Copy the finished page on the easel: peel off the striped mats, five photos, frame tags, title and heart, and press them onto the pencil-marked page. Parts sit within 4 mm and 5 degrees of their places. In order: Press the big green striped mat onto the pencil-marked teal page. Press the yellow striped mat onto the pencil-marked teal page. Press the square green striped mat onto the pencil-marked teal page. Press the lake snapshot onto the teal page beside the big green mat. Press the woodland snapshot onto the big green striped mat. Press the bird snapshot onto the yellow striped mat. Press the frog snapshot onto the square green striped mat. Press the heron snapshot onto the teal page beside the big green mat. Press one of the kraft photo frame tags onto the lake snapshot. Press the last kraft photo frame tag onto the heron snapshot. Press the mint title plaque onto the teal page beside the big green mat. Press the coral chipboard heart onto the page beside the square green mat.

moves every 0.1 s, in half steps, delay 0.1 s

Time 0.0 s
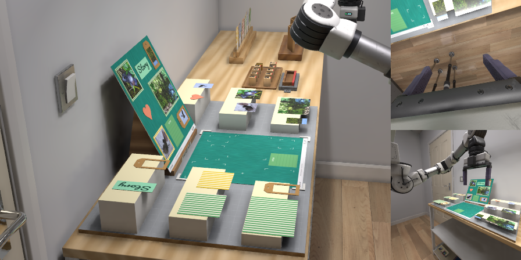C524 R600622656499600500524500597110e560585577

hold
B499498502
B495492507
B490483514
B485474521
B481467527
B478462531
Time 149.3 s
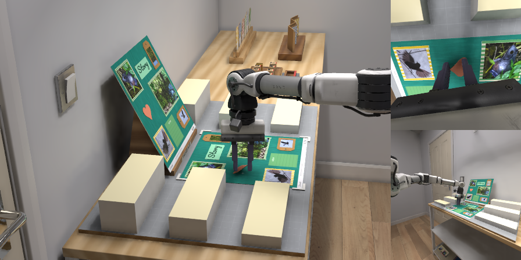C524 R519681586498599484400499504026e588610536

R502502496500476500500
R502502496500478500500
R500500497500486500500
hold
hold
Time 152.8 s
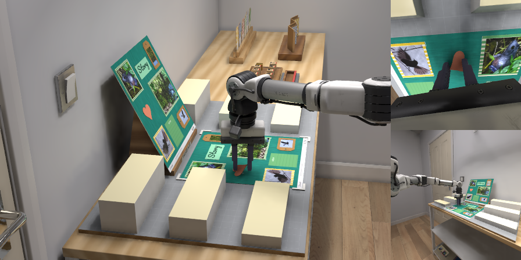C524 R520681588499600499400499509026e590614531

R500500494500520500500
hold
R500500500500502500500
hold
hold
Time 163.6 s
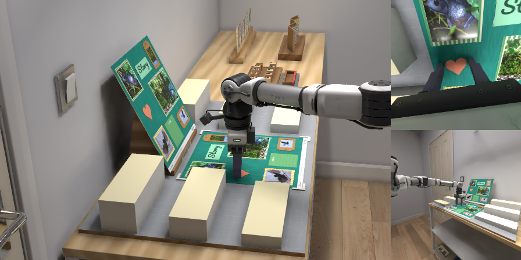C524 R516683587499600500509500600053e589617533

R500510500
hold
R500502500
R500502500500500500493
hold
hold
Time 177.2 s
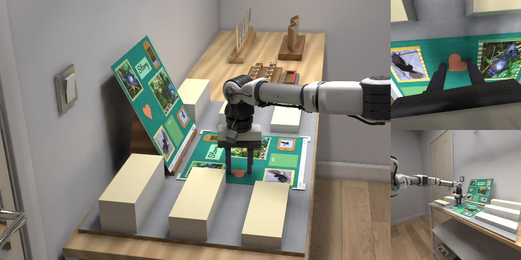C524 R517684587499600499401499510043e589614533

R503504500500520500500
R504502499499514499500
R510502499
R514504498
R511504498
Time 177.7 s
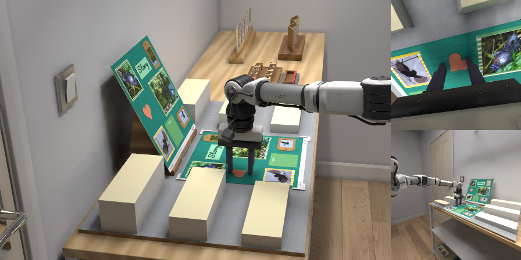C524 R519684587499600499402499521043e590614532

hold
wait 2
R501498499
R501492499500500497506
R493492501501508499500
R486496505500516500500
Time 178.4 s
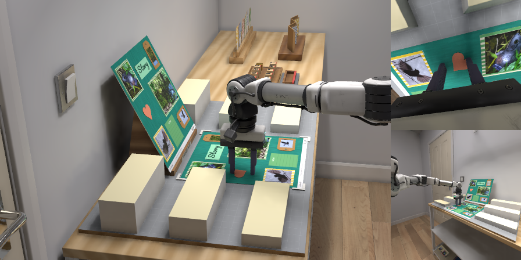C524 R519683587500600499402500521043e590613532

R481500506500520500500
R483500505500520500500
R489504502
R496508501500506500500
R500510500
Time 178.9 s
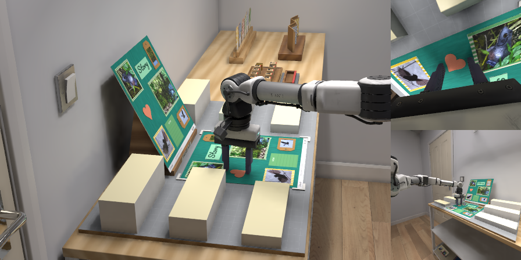C524 R516683588499600499406500534049e588614534

R500510500
hold
hold
hold
R500506500500498500497
hold
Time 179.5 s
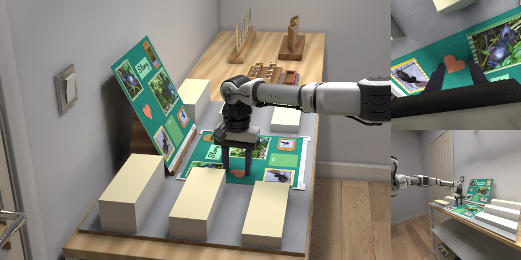C524 R516684588499600500406499535049e588615534

hold
hold
hold
R500506500500500500497
hold
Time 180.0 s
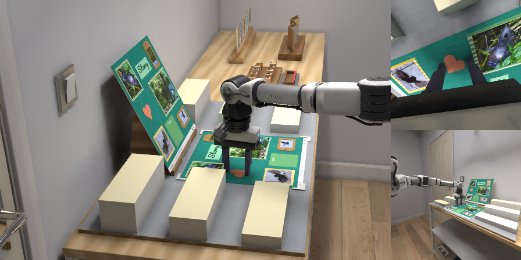C524 R516684588499600500406499535044e588615534

R500506500500500500497
hold
R500506500499500499497
hold
hold
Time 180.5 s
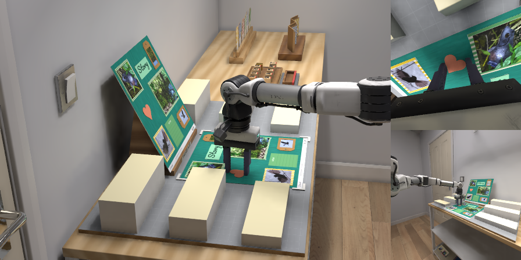C524 R516684588500600499406500535040e588615535

R503506497500500500500
R507506496
R510506496
R513506496
R512506495
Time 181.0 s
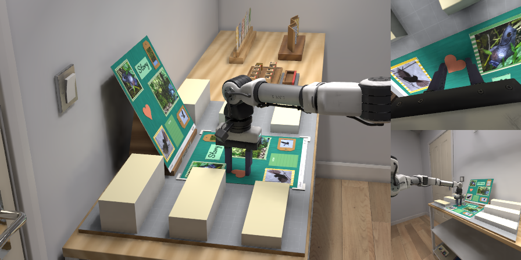C524 R517684588499600499406499535040e589614533

R509506495500502500500
R507506496500510500500
R504506499499520499500
R503506500499528499500
R500506500500530500500
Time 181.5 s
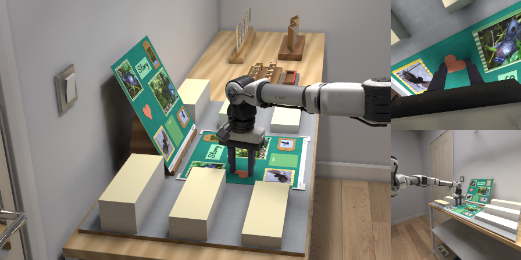C524 R519684587499600499411500545040e590614532

R500506500500528500500
R500506500500528500500
R500506500500528500500
R501506499500528500500
R501506499500528500500
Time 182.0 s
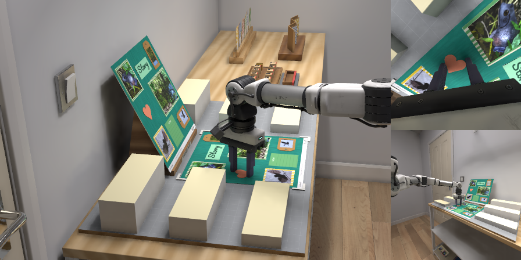C524 R519684587499600500424500566040e590615531

R500506500500528500500
R500506500500530500500
R501506501500530500500
R501506501500528500500
R500506500500526500500
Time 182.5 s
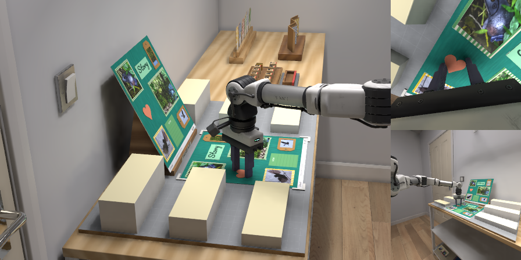C524 R519684587499600500443500582040e590615531

R500506500500518500500
hold
hold
R499506501
R498506504
R497506506
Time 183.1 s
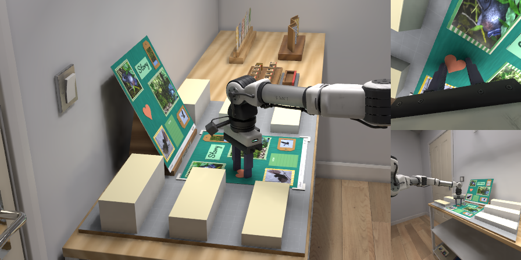C524 R519684587499600500449500586040e590615531

R496506507
hold
hold
hold
R500506500500500500506
hold
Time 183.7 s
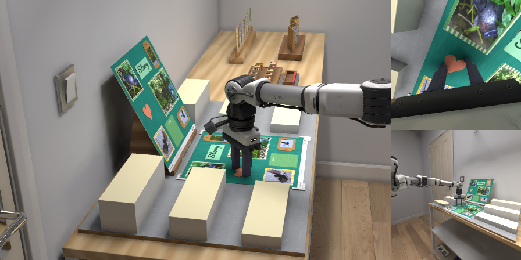C524 R519684588499600500449500586040e589615532

hold
hold
hold
R500500497
R500494497
R500490497
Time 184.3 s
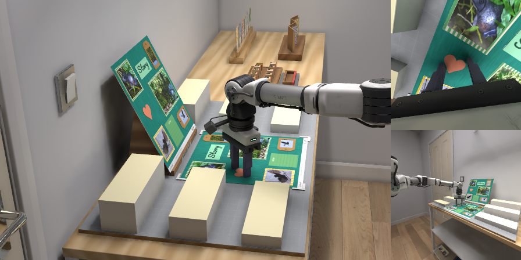C524 R519684588499600500449500586046e589615532

R501488499500500500463
hold
R499496496
hold
R499498496
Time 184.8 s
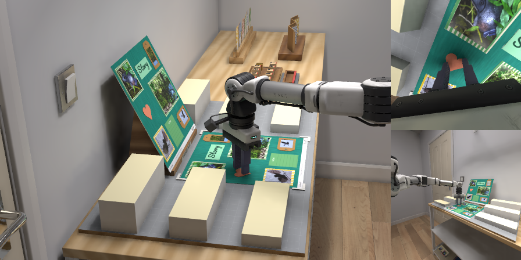C524 R518682588499600500450500586013e590614532

R500500497
hold
hold
hold
R500506500
R500510500
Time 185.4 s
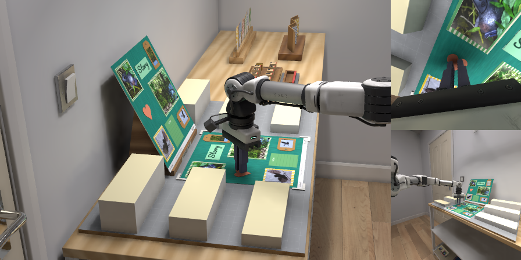C524 R518682587499600500450500586009e590614532

R500514500
R499514501
hold
hold
R500496500
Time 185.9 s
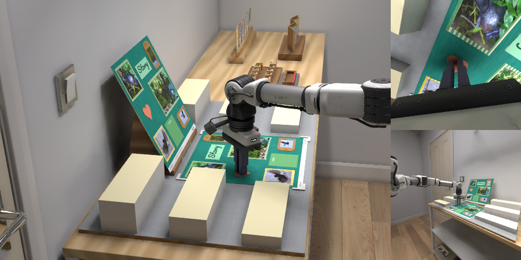C524 R518684587499600500449500586009e590615532

R500482500
R509456497
R520434492500500500540
R546428479500500500540
R572434466500500500540
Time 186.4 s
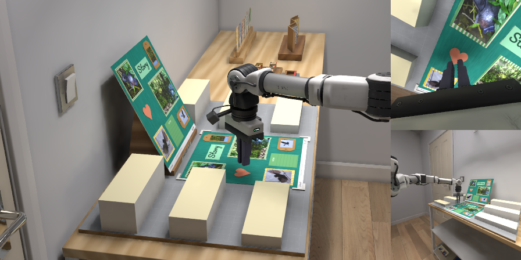C524 R523673586499600499450500586009e593609528

R591442457500500500540
R595446455500500500540e572472428
R596448457501500499540e575476433
R594452457500500497534e577476439
R579458462e568476453
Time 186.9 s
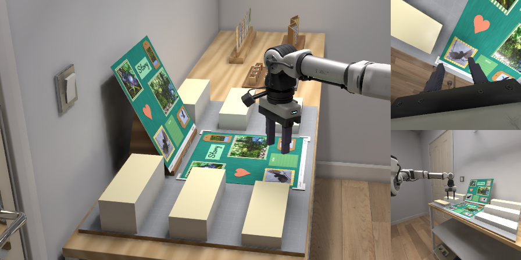C524 R546660575499600499450500586064e611601511

R563468471e554480467
R535484484e532488481
R513494493
hold
hold
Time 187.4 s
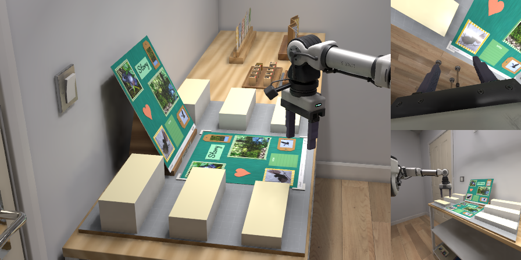C524 R554655571500600499450501586070e618598507

hold
hold
hold
hold
hold
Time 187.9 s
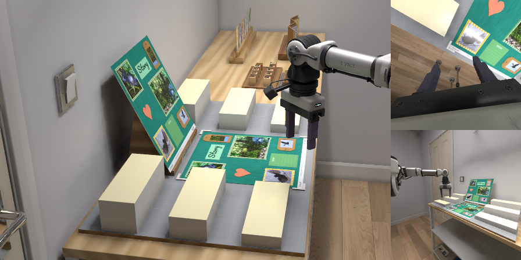C524 R554655571500600499450501586070e618598507

hold
hold
hold
hold
hold
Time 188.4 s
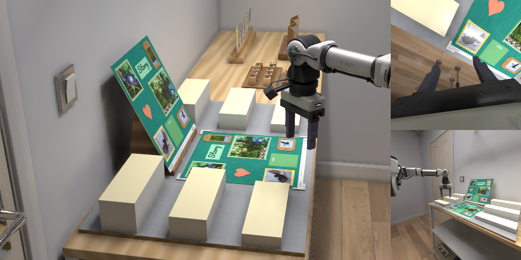C524 R554655571500600499450501586070e618598507

done
